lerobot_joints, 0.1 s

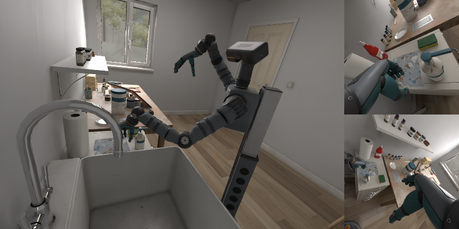R joints 136 17 -80 90 -81 102 -105, 383 7 1239, 0 0 -100, 100 0 0, 96, tips 15 -12 123, 21 106 124, 4 106 125, -13 107 122, -28 104 102. L joints 41 28 -6 71 41 -77 -23, 573 284 856, 0 1 -100, -94 35 0, 39, tips 15 -20 124, 21 -74 126, 3 -74 125, -13 -74 121, -27 -77 109. Torso joints 707. Camera 104 928 1341, 30 -88 -37, -92 -37 14
{"right_j1.pos": 135.9, "right_j2.pos": 16.9, "right_j3.pos": -79.9, "right_j4.pos": 90.3, "right_j5.pos": -81.4, "right_j6.pos": 102.4, "right_j7.pos": -104.9, "right_grip.pos": 100, "right_thumb_x.pos": 14.9, "right_thumb_y.pos": -12.0, "right_thumb_z.pos": 123.1, "right_index_x.pos": 21.1, "right_index_y.pos": 105.6, "right_index_z.pos": 124.2, "right_middle_x.pos": 3.9, "right_middle_y.pos": 106.3, "right_middle_z.pos": 125.3, "right_ring_x.pos": -12.6, "right_ring_y.pos": 106.7, "right_ring_z.pos": 121.6, "right_little_x.pos": -28.2, "right_little_y.pos": 104.3, "right_little_z.pos": 102.2, "left_j1.pos": 40.9, "left_j2.pos": 27.6, "left_j3.pos": -6.5, "left_j4.pos": 70.9, "left_j5.pos": 40.9, "left_j6.pos": -76.6, "left_j7.pos": -23.0, "left_grip.pos": 41, "left_thumb_x.pos": 14.7, "left_thumb_y.pos": -19.6, "left_thumb_z.pos": 124.3, "left_index_x.pos": 21.4, "left_index_y.pos": -74.1, "left_index_z.pos": 125.8, "left_middle_x.pos": 3.5, "left_middle_y.pos": -73.8, "left_middle_z.pos": 125.5, "left_ring_x.pos": -12.7, "left_ring_y.pos": -74.0, "left_ring_z.pos": 121.0, "left_little_x.pos": -27.4, "left_little_y.pos": -76.8, "left_little_z.pos": 108.8, "t1.pos": 707.1}

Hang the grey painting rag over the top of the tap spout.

{"right_j1.pos": 135.9, "right_j2.pos": 16.8, "right_j3.pos": -79.9, "right_j4.pos": 90.3, "right_j5.pos": -81.4, "right_j6.pos": 102.4, "right_j7.pos": -104.9, "right_grip.pos": 100, "right_thumb_x.pos": 14.9, "right_thumb_y.pos": -12.0, "right_thumb_z.pos": 123.1, "right_index_x.pos": 21.1, "right_index_y.pos": 105.6, "right_index_z.pos": 124.3, "right_middle_x.pos": 3.9, "right_middle_y.pos": 106.3, "right_middle_z.pos": 125.3, "right_ring_x.pos": -12.6, "right_ring_y.pos": 106.7, "right_ring_z.pos": 121.6, "right_little_x.pos": -28.2, "right_little_y.pos": 104.3, "right_little_z.pos": 102.2, "left_j1.pos": 42.0, "left_j2.pos": 26.1, "left_j3.pos": -7.2, "left_j4.pos": 67.3, "left_j5.pos": 40.1, "left_j6.pos": -74.3, "left_j7.pos": -23.8, "left_grip.pos": 41, "left_thumb_x.pos": 14.8, "left_thumb_y.pos": -19.5, "left_thumb_z.pos": 124.3, "left_index_x.pos": 21.4, "left_index_y.pos": -74.2, "left_index_z.pos": 125.8, "left_middle_x.pos": 3.5, "left_middle_y.pos": -73.9, "left_middle_z.pos": 125.5, "left_ring_x.pos": -12.7, "left_ring_y.pos": -74.1, "left_ring_z.pos": 121.0, "left_little_x.pos": -27.4, "left_little_y.pos": -76.8, "left_little_z.pos": 108.8, "t1.pos": 707.1}
